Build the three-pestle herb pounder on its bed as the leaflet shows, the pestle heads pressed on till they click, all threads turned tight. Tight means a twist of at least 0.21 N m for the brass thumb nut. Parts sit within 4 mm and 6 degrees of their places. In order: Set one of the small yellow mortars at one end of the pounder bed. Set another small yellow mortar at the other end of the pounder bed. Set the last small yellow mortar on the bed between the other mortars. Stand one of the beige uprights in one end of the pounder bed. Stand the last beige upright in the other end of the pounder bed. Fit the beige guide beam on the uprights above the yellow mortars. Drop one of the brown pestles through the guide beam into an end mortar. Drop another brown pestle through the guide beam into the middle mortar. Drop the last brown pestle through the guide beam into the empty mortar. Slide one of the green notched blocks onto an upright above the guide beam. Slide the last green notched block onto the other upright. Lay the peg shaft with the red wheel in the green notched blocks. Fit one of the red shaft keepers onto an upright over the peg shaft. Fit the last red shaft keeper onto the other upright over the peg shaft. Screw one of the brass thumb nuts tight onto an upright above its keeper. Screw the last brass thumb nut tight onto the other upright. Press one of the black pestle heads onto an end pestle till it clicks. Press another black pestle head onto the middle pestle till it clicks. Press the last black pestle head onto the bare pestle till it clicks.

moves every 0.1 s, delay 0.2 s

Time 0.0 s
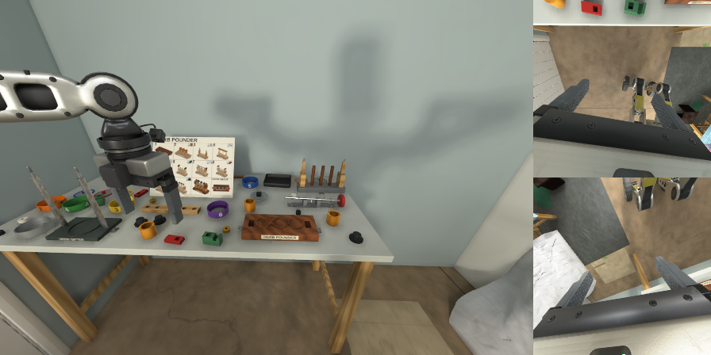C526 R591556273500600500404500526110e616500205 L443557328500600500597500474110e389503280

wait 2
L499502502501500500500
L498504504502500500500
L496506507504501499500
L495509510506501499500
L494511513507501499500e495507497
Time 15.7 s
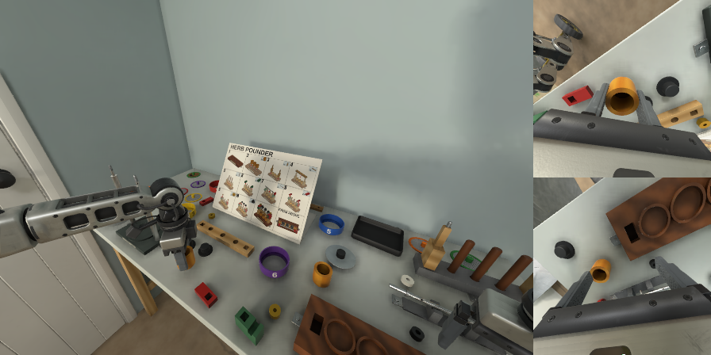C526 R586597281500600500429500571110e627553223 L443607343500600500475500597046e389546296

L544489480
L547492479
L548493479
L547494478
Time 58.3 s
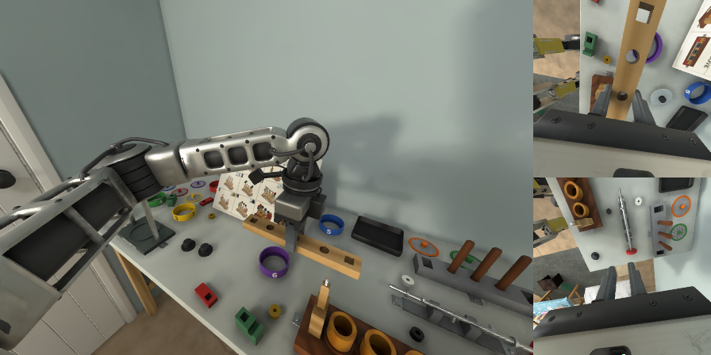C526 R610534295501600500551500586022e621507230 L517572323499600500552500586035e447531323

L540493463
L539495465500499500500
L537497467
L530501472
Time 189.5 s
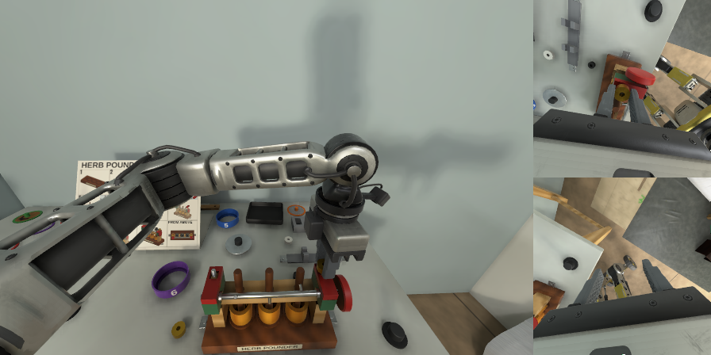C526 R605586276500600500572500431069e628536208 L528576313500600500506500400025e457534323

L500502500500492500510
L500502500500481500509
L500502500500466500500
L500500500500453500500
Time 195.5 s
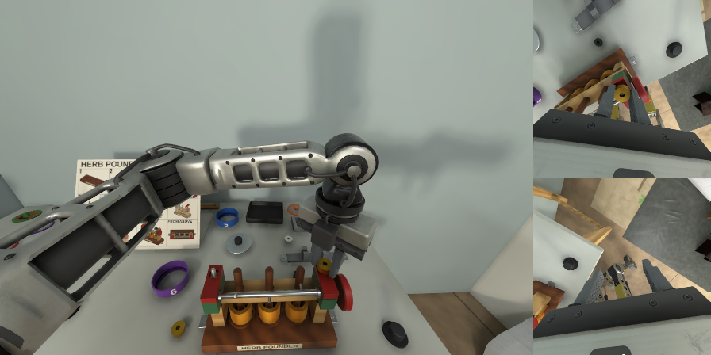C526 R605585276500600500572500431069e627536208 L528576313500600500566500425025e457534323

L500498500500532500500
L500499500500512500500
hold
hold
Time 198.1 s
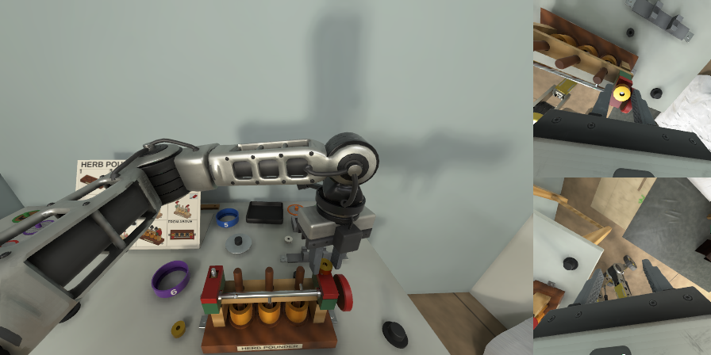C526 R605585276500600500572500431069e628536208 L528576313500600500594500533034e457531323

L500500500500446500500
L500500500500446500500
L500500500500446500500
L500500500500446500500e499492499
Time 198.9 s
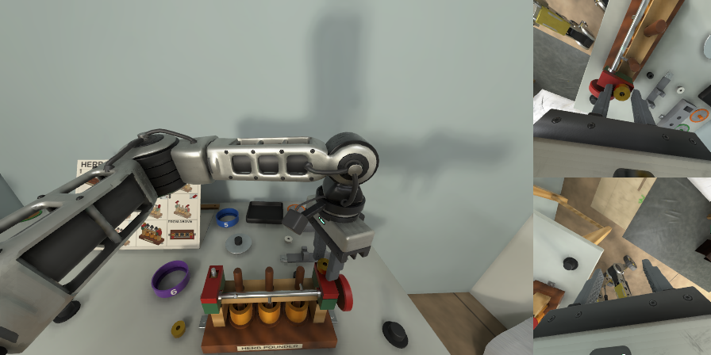C526 R605585276500600500572500431069e627536208 L528576313500600500463500593034e456527322

L500500500500446500500
L500500500500446500500
L500500500500445500500
L500500500500445500500
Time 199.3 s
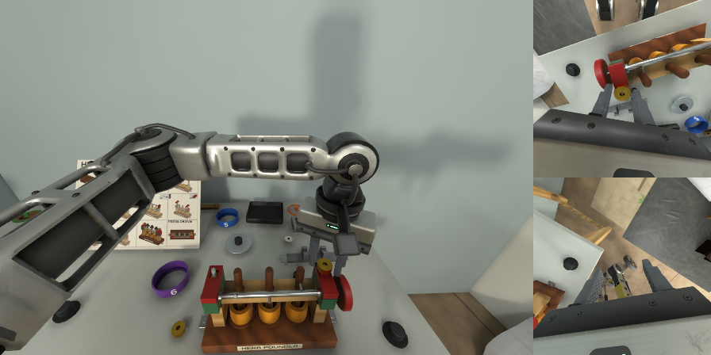C526 R605585276500600500572500431069e628536208 L528576313500600500407500537034e456525322

L500500500500446500500
L500500500500446500500
L500500500500446500500
L500500500500451500466
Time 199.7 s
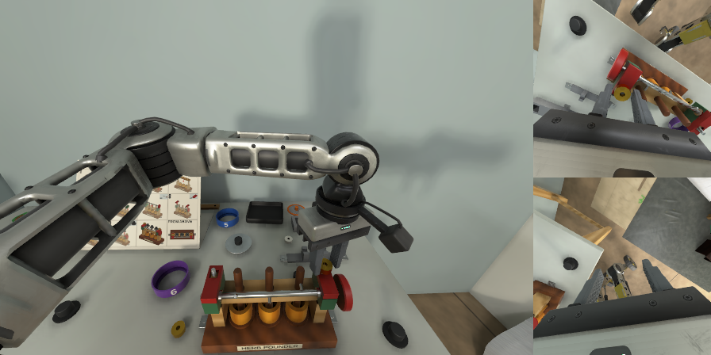C526 R605585276500600500572500431069e628536208 L528576313500600500409500458034e456522321

L500500500500476500500
L500500500500505500500
L500500500500531500500
L500500500500547500500
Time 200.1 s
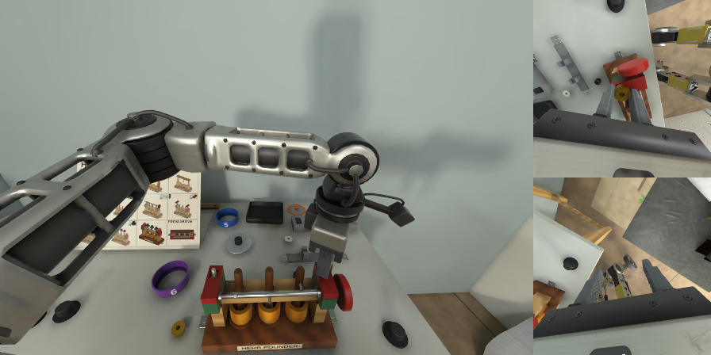C526 R605585276500600500572500431069e628536208 L528576313500600500450500413026e456520321

L500499500500553500500
L500499500500554500500
L500499500500554500500
L500499500500555500500
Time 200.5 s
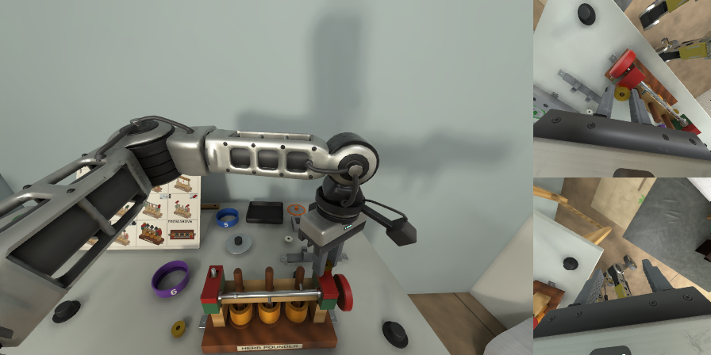C526 R605585276500600500572500431069e628536208 L528576313500600500410500456026e456522321

L500499500500555500500
L500499500500554500500
L500499500500554500500
L500499500500555500500
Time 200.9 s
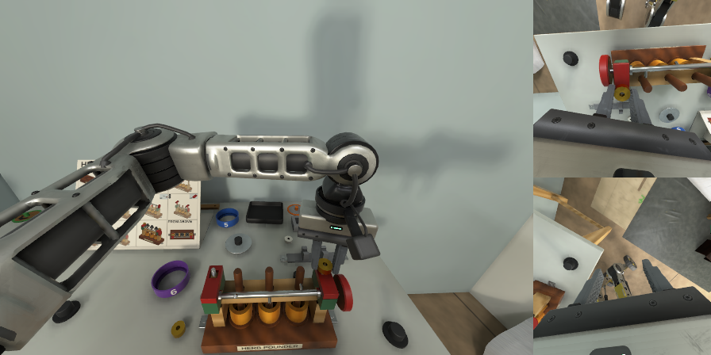C526 R605585276500600500572500431069e627536208 L528576313500600500406500535026e456525322

L500499500500555500500
L500499500500554500500
L500499500500554500500
L500499500500555500500
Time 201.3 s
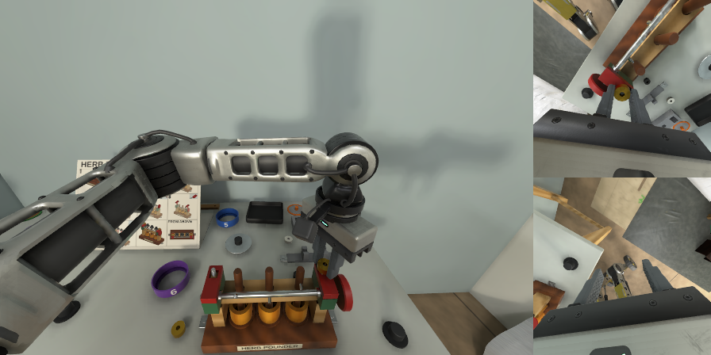C526 R605585276500600500572500431069e627536208 L528576313500600500460500592026e456528322

L500499500500555500500
L500499500500554500500
L500499500500554500500
L500499500500555500500
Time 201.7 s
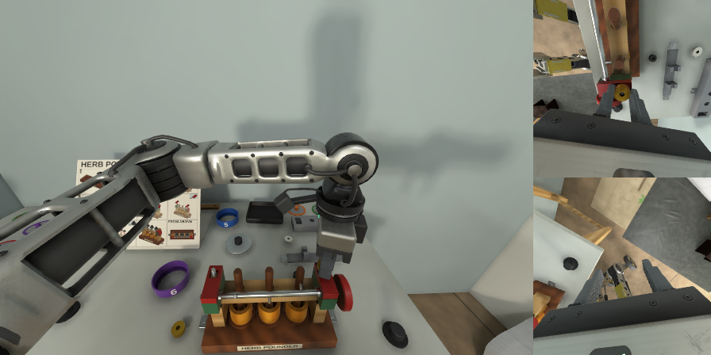C526 R605585276500600500572500431069e627536208 L528576313500600500539500592026e457530323

L500499500500555500500
L500499500500554500500
L500499500500554500500
L500499500500555500500
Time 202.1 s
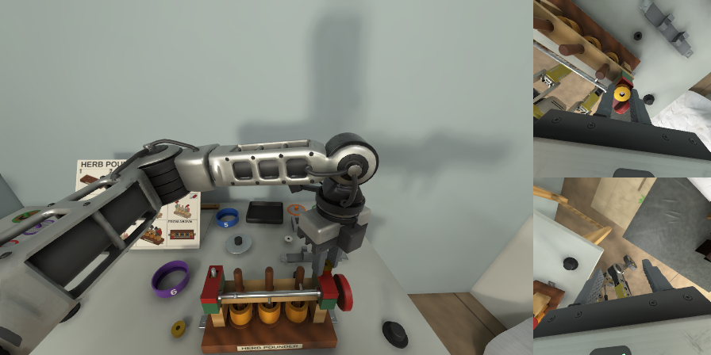C526 R605585276500600500572500431069e627536208 L528576313500600500594500535026e457532323

L500499500500555500500
L500499500500554500500
L500499500500554500500
L500499500500555500500
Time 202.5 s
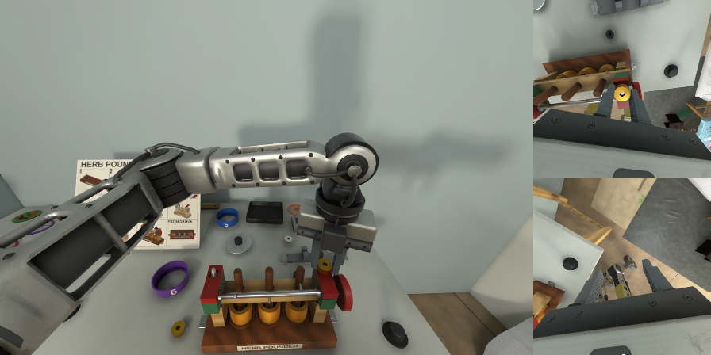C526 R605585276500600500572500431069e627536208 L528576313500600500590500457026e457533323

L500499500500555500500
L500498500500551500500
L500498500500532500500
hold
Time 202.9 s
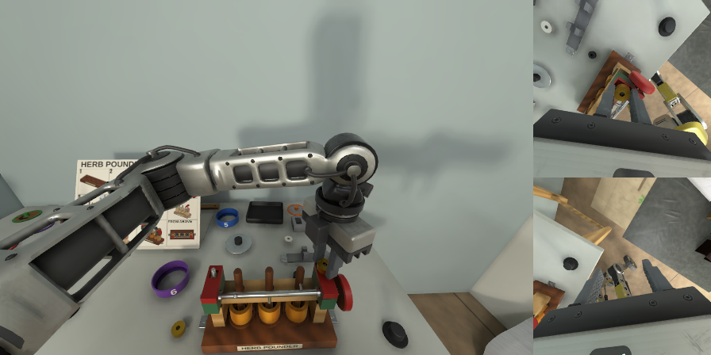C526 R605585276500600500572500431069e627536208 L528576313500600500531500405026e457534323

hold
hold
L500499500500492500510
L500499500500482500508
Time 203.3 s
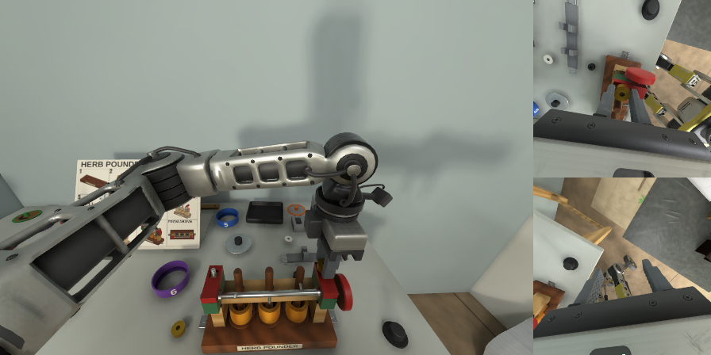C526 R605585276500600500572500431069e627536208 L528576313500600500503500400026e457535323

L500500499500467500500
L500501500500454501500
L500500500500447500500e499494500
L500500500500446500500
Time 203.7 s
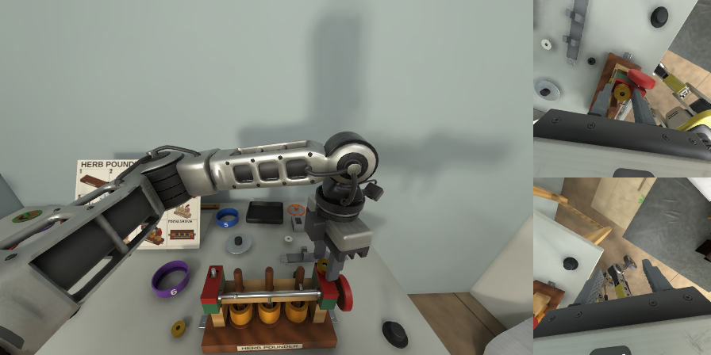C526 R605585276500600500572500431069e628536208 L528576313500600500530500405036e457534323

L500500500500446500500
L500501500500445500500
L500500500500445500500
L500500500500446500500
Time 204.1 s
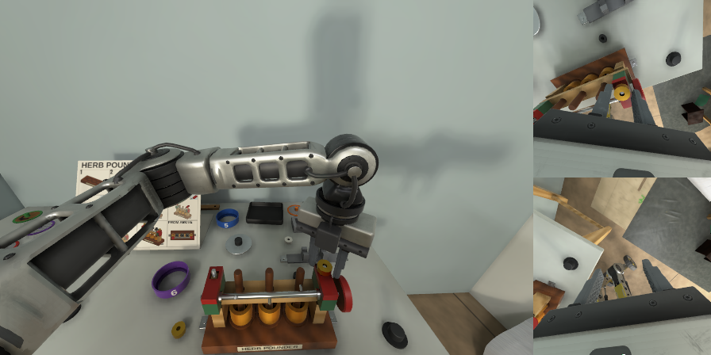C526 R605586276500600500572500431069e628536208 L528577313500600500589500454034e457533323

L500500500500446500500
L500500500500446500500
L500500500500446500500
L500500500500445500500
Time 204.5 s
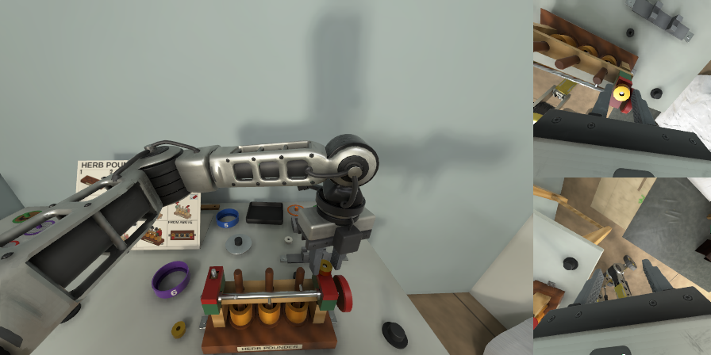C526 R605586276500600500572500431069e628536208 L528577313500600500594500533034e457532323

L500499500500445500500
L500499500501446500500e499493499
L500500500501446500500
L500500500500446500500
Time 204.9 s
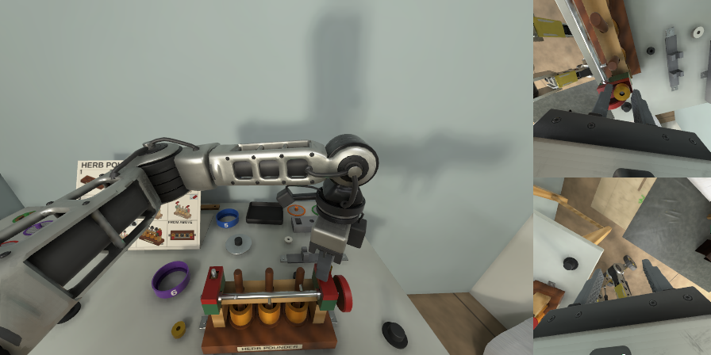C526 R605586276500600500572500431069e628536208 L528576313500600500541500591034e457530323

L500500500500445500500
L500500500500445500500
L500500500500446500500
L500500500500446500500
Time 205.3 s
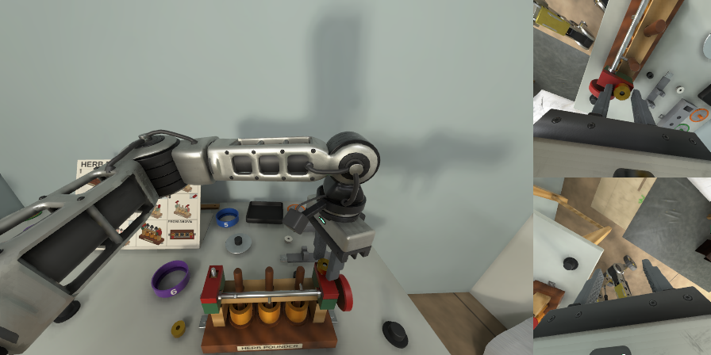C526 R605585276500600500572500431069e628536208 L528576313500600500463500593034e457527322

L500500500500446500500
L500500500501446500500
L500500500501445500500
L500500500500445500500e499490498
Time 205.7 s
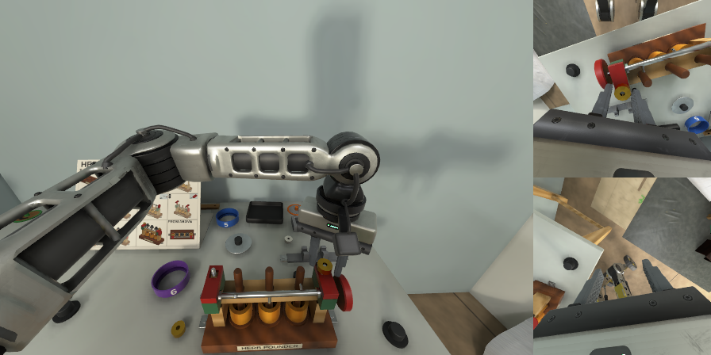C526 R605585276500600500572500431069e628536208 L528576313500600500407500538034e457525322

L500500500500446500500
L500500500500446500500
L500500500500446500500
L500500500500451500466
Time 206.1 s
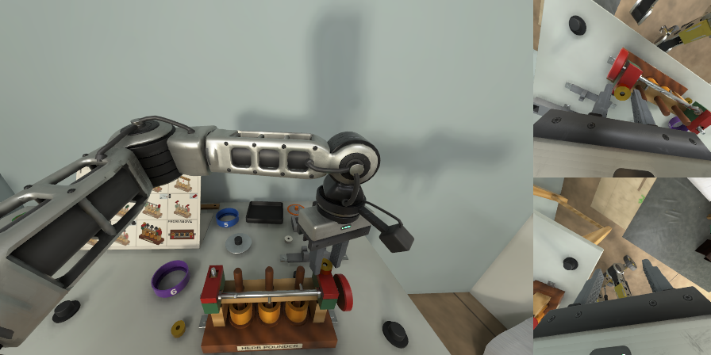C526 R605585276500600500572500431069e628536208 L528576313500600500409500459034e456521321

L500500500500476500500
L500500500500505500500
L500500500500531500500
L500500500500547500500
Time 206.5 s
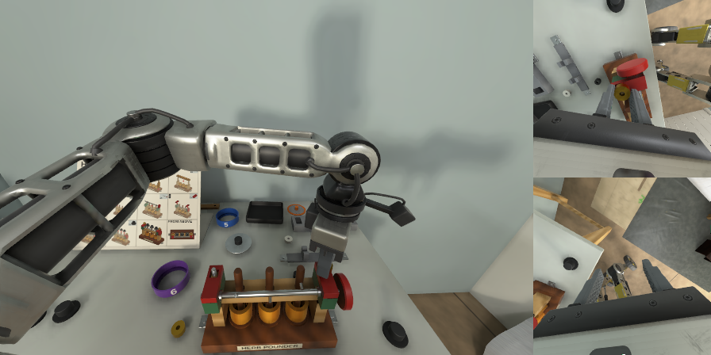C526 R605585276500600500572500431069e628536208 L528576313500600500450500413027e456519321

L500500500500553500500
L500500500500554500500
L500500500500554500500
L500500500500555500500
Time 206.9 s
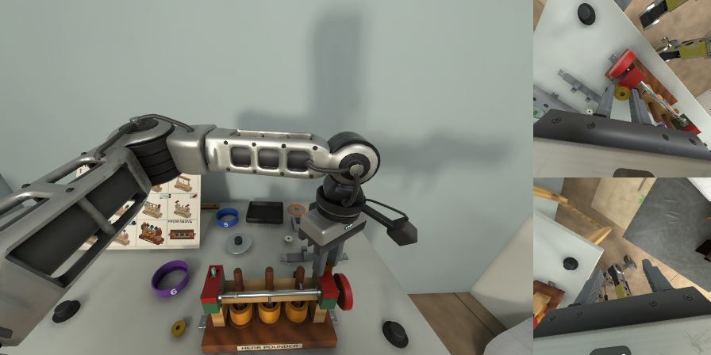C526 R605585276500600500572500431069e628536208 L528576313500600500410500456027e456522321

L500500500500555500500
L500500500500554500500
L500499500500554500500
L500499500500555500500
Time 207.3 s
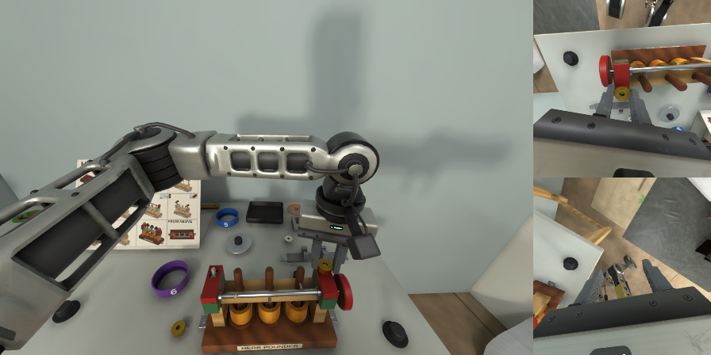C526 R605585276500600500572500431069e628536208 L528576313500600500406500535027e456525322

L500499500500555500500
L500499500500554500500
L500499500500554500500
L500499500500555500500
